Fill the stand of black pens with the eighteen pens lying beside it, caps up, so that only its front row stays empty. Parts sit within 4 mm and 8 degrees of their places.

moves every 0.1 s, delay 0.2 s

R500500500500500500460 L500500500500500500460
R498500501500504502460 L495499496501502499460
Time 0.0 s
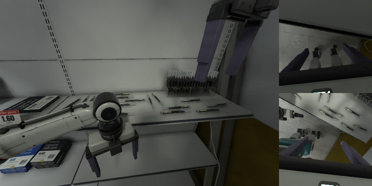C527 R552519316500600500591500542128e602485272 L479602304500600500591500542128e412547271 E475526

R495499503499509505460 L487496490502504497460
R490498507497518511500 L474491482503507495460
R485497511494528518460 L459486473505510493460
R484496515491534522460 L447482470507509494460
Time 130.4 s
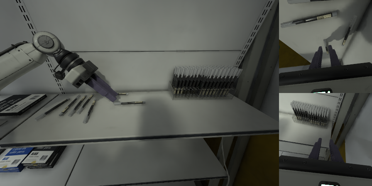C531 R617516293494567574600500509030e634535206 L473558339564577505492500600024e380540290 E513531

L499514500
L500510500
L500506500
hold
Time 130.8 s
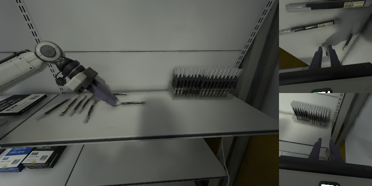C531 R617516293494567574600500509030e634535206 L472565339564577506491499600024e378541288 E513531

hold
L500500500500500500476
hold
hold
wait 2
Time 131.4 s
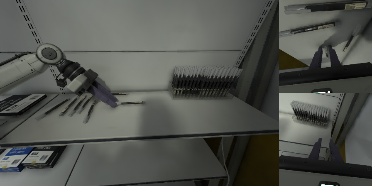C531 R617516293494567574600500509030e634535206 L472566339564577506491499600024e377542288 E513531

hold
hold
hold
L500491500501501500500
L501482500504505501500
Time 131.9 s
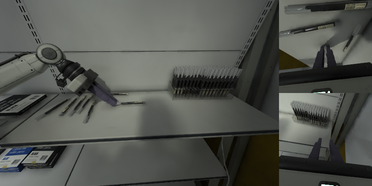C531 R617516293494567574600500509030e634535206 L472566339564577506491499600010e377542288 E513531

L508475501514514505500
L516472502523522507500
L523470503528526508500
L527470504530527508500e521483519
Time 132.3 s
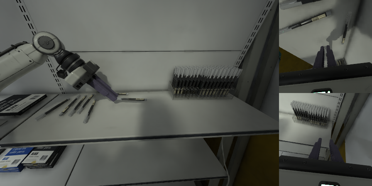C531 R617516293494567574600500509030e634535206 L474557340562578508506485599010e380540291 E513531

L531470504530526508500
L535470504531525507500
L538471504531524506500
L541471503531523506500
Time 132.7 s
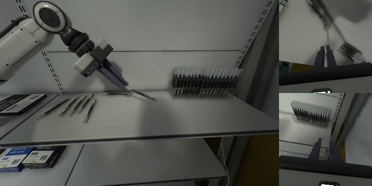C531 R617516293494567574600500509030e634535206 L487544341557579520546448572010e390533300 E513531

L544472503532521506500
L547473503532520506500
L551475503531518506500e531484511
L554477503530516506500e533483509
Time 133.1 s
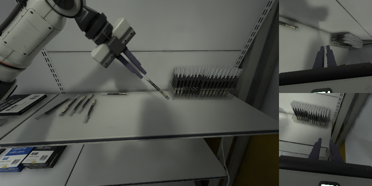C531 R617516293494567574600500509030e634535206 L505531343559572537569431522010e402526307 E513531

R500500500 L556479503530514506500e537484508
L558481503529512507500e542484507
L561485503528508508500e549482504
L562490503526505509500e554480499
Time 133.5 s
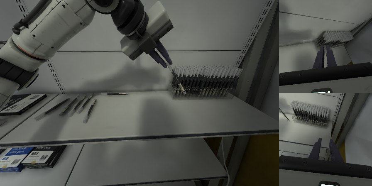C531 R617516293494567574600500509030e634535206 L529522344563558552576441474010e418519311 E513531

L557496503522502510500
L546501504518499511500
L529503505512498508500
L513503505506498505500
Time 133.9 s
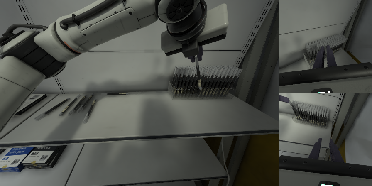C531 R617516293494567574600500509030e634535206 L555518345559546567581467451010e441510311 E513531

L504503505503498503500
hold
hold
L500500500
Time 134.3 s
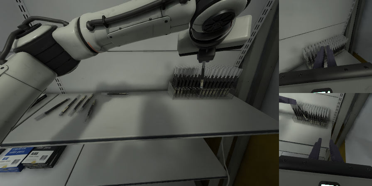C531 R617516293494567574600500509030e634535206 L561519347553543573584479451010e453508308 E513531

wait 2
L501503509
L501505516
L501506513
L500505504
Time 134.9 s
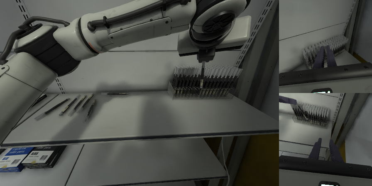C531 R617516293494567574600500509030e634535206 L561520349553544573585479451010e453508309 E513531

L499503499
L498502499500500501500
L499501501499500503500
L503500502498500506500
